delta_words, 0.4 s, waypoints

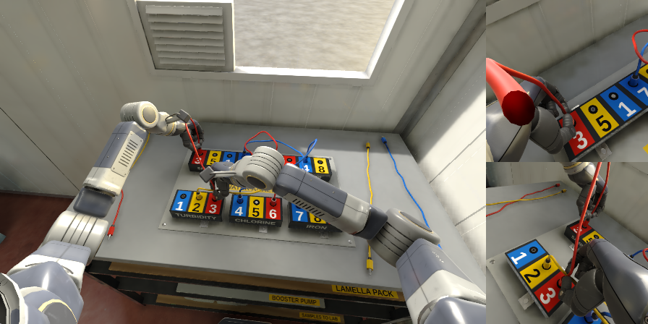R -81 512 353, -32 94 -13, -38 0 92, 0, tips 17 38 106, 18 57 109, 6 44 73, -10 40 65, -21 39 59. L -147 510 541, 33 94 -9, -27 0 -96, 0, tips 18 -38 106, 19 -53 108, 7 -44 71, -10 -40 63, -21 -39 57. Base. Camera 1387, 0 73 68, 100 0 0

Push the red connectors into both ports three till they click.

R down 8 near 1t505526481i506475479m500500495r500500495l501501496 L right 1 down 6 near 1 tipaway 0 open 1t503474480i506526478m500500495r500500496l500500497 B500500500
